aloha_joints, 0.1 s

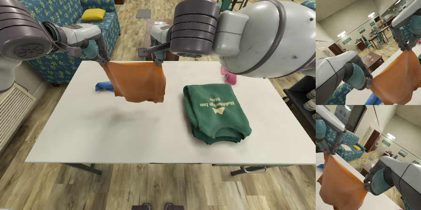R joints 105 42 -76 136 37 -87 76, 612 0 1131, 30 9 -95, 92 23 31, 0, tips 21 46 154, 32 63 155, 6 63 154. L joints 73 65 -39 139 47 -73 50, 613 204 1133, 30 -9 -95, -92 25 -32, 0, tips 21 -47 154, 29 -62 155, 6 -61 154. Torso joints 473. Base. Head 0 55. Camera 192 0 1423, 57 0 -82, 0 -100 0
[1.273, 1.142, -0.678, 2.429, 0.826, -1.277, 0.867, 0.00, 0.021, -0.047, 0.154, 0.029, -0.062, 0.155, 0.006, -0.061, 0.154, 1.825, 0.725, -1.322, 2.381, 0.650, -1.525, 1.327, 0.00, 0.021, 0.046, 0.154, 0.032, 0.063, 0.155, 0.006, 0.063, 0.154, 0.473, 0.000, 0.000, 0.000, -0.001, 0.961]

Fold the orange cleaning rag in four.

[1.274, 1.142, -0.678, 2.429, 0.826, -1.277, 0.867, 0.00, 0.023, -0.065, 0.147, 0.029, -0.049, 0.150, 0.006, -0.058, 0.152, 1.825, 0.725, -1.323, 2.380, 0.650, -1.525, 1.327, 0.00, 0.023, 0.065, 0.147, 0.029, 0.049, 0.149, 0.006, 0.058, 0.151, 0.473, 0.000, 0.000, 0.000, -0.001, 0.959]
